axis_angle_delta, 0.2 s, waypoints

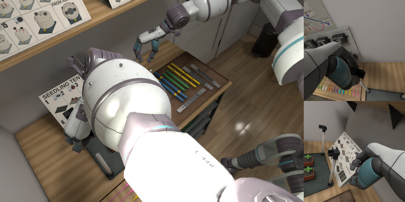R 617 -431 313, 17 25 -95, 98 3 18, 20, tips 21 38 153, 33 78 155, 9 78 155. L 766 52 437, 17 -9 -98, -29 -96 4, 21, tips 21 -37 152, 34 -79 154, 8 -78 154. Base. Camera 532 303 1003, 4 -57 -82, -100 -6 -1

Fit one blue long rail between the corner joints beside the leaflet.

right position: -2.2 -1.2 -3.3; rotation: -0.64 0.42 0.64 9.8; gripper: 1.9; thumb: 0.0 0.0 0.0; index: 0.0 0.0 0.0; middle: 0.0 -0.1 0.0
left position: -0.2 0.5 -2.7; rotation: 0.22 0.52 0.82 9.7; gripper: 0.6; thumb: 0.5 -3.5 -1.4; index: -0.3 1.7 -0.6; middle: 0.0 1.7 -0.8
base: 0.0 0.0 0.0
